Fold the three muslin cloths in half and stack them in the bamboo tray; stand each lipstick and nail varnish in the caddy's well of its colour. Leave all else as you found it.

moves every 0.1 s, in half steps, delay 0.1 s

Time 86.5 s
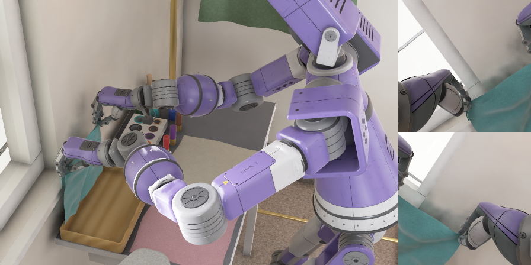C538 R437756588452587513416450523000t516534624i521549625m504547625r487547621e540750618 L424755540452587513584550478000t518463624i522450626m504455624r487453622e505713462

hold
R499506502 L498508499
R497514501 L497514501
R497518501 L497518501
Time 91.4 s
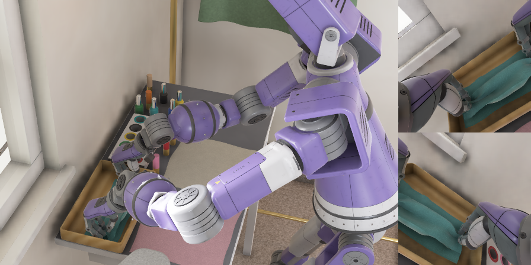C538 R456806582505600499404505526000t515534624i521549625m504547626r487547621e545756611 L445805534505600499596495474000t518463624i522450626m504455624r487453622e503722471

R504474500502500507500 L502476501502500507500
R507460498502500511500 L503460499502500511500
R509450499503500514500 L504450500503500514500
R511440498504500517500 L506440500504500517500
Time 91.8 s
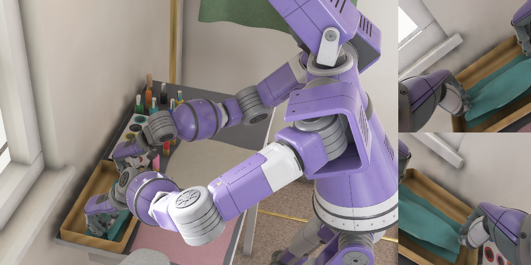C538 R456802582502600499403502526000t515534624i521549625m504547626r487547621e546757613 L445802534502600500597498474000t518463624i522450626m504455624r487453622e504721468

R511434498506500519500e511502521 L509434499504500519500e512478468
R511430498506500519500 L509430499506500519500
R511428498506500517500 L507430498506500519500
R512430496505500515500 L508430497504500517500
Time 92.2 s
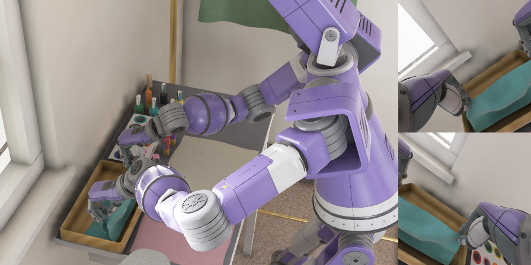C538 R458789582489599503404488526000t515534624i521549625m504547626r487547621e549758617 L446789534489599502596511474000t518463624i522450626m504455624r487453622e507717461

R510430495504500517500 L508430497504500517500
R510430497504500517500 L509430499504500517500
R511432498505500515500e494494511 L509432499504500517500e510478478
R512430496505500515500e491490512 L510430497505500515500
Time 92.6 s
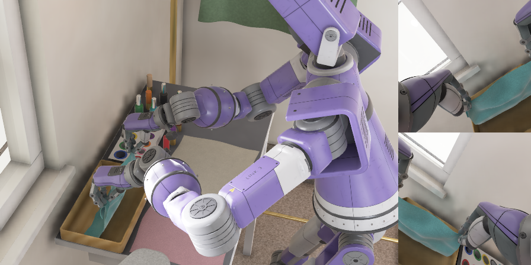C538 R460773581475597506407474525000t515534624i521549625m504547626r487547621e550758619 L448773533475597506593525475000t518463624i522449626m504455624r487453622e510714456

R512434496505500515500 L511434498505500515500
R515430499504500517500 L515432499503500514500
R518436505505500515500 L518434503503500514500
R522434509503500514500 L522434510503500514500
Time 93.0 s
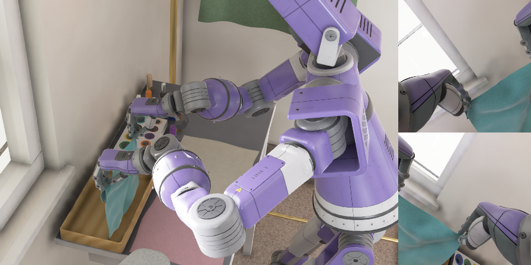C538 R462760581466594509410465524000t515534624i521549625m504547626r487547621e548757620 L449760533466593509590536476000t518463624i522450626m504455624r487453622e513709452

R524436511503500514500 L523436513503500514500
R523442513504500512500 L523444513504500512500
R521452512505500510500e494490517 L522452510505500510500
R515466510502500507500 L516466508502500507500
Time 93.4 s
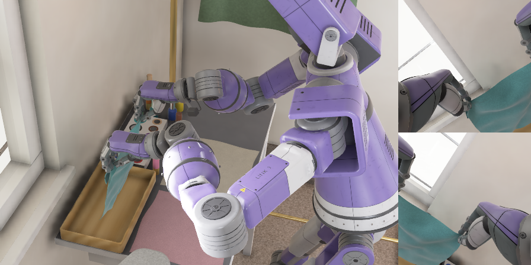C538 R467745583455589512414454523000t515534624i521549625m504547626r487547621e548755623 L454745535456589512586546477000t518463624i522450626m504455624r487453622e514707450

R511478506500500504500 L511476506500500506500
R505488504 L505488504
hold
hold
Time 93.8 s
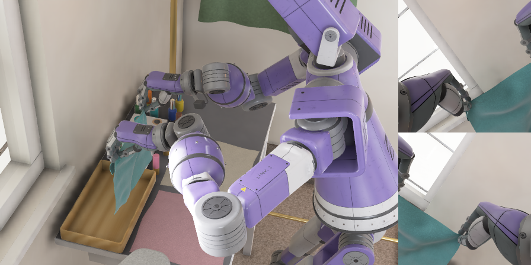C538 R469740585452587512416450522000t515534624i521549625m504547626r487547621e547754625 L456740537452587512584550477000t518463624i522450626m504455624r487453622e514707450

hold
hold
B498497500
B496493500
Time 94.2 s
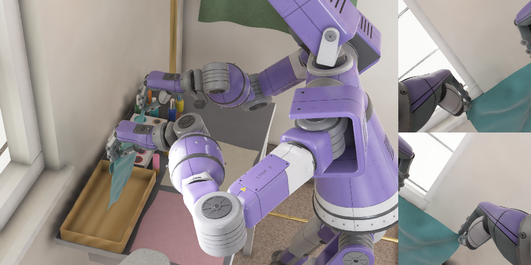C538 R469740585452587512416450522000t515534624i521549625m504547626r487547621e547754625 L456740537452587512584550477000t518463624i522450626m504455624r487453622e514707450

B493488500
B491483500
L503500503 B488479500
Le498492499 B486475499
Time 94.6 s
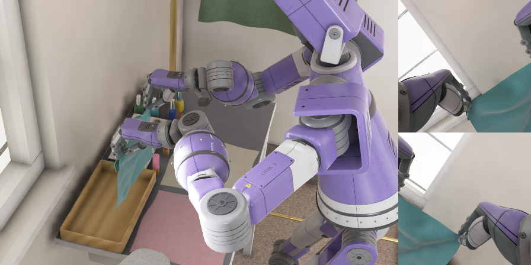C538 R473740588452587513416450522000t515534624i521549625m504547626r487547621e551754628 L460740540452587512584550477000t518463624i522450626m504455624r487453622e517707454

B484472499
B483468499
B481465500
B480464500
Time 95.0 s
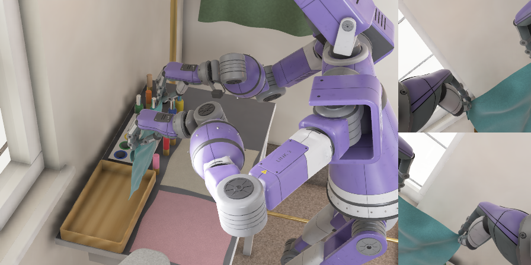C538 R482740598452587513416450523000t515534624i521549625m504547626r487547621e560754638 L469740550452587513584550477000t518463624i522450626m504455624r487453622e526706463

B479462499
B478462499
B478460499
B478460500
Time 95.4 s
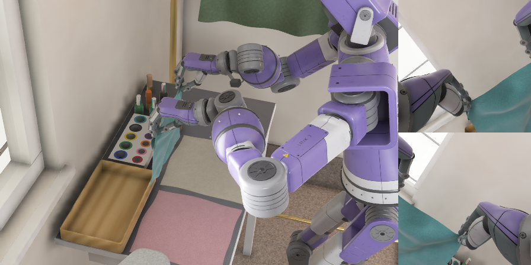C538 R494740611452587513416450523000t515534624i521549625m504547626r487547621e573754651 L481740563452587513584550477000t518463624i522450626m504455624r487453622e538706476

B478461500
B479463499
B480464499
B481466499
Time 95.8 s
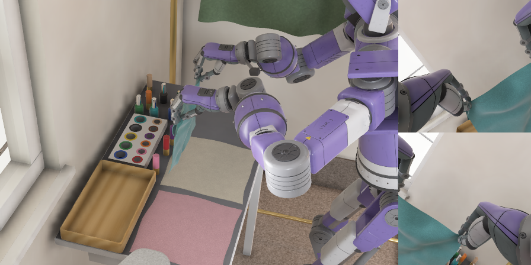C538 R508740625452587513416450523000t515534624i521549625m504547626r487547621e586754664 L495740577452587513584550477000t518463624i522450626m504455624r487453622e551706490

B483469500
B484472500
B486476500
B489480499
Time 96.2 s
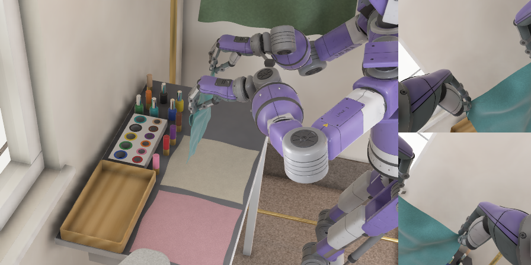C538 R519740636452587513416450523000t515534624i521549625m504547626r487547621e597754675 L505740588452587513583550477000t518463624i522450626m504455624r487453622e562706501

B491483499
R498500499 L498500499 B493488500
B496492500
hold
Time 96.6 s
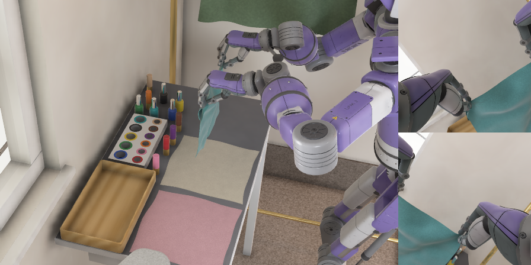C538 R524740642452587513416450523000t515534624i521549625m504547626r487547621e602754681 L511740594452587513583550477000t518463624i522450626m504455624r487453622e567706507

hold
hold
hold
hold
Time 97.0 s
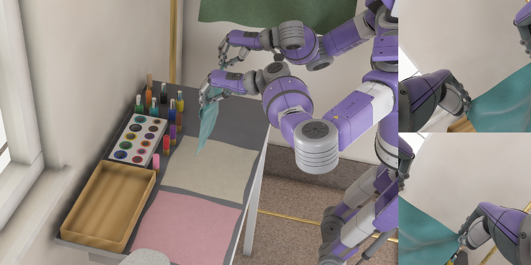C538 R524740642452587513416450523000t515534624i521549625m504547626r487547621e603754681 L511740594452587513584550477000t518463624i522450626m504455624r487453622e568706507

hold
hold
hold
R505502508499500497500 L507502509499500497500
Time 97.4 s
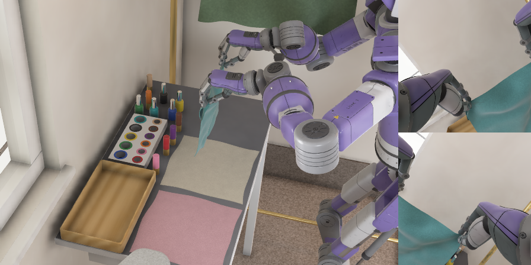C538 R525740642452587513416450523000t515534624i521549625m504547626r487547621e603754681 L511740594452587513583550477000t518463624i522450626m504455624r487453622e568706507

R514504518498500495500 L514504518498500495500
R522506532499500491500 L522506532497500490500
R529508541498500489500 L528508539498500489500
R534512547497500486500 L534510547497500486500
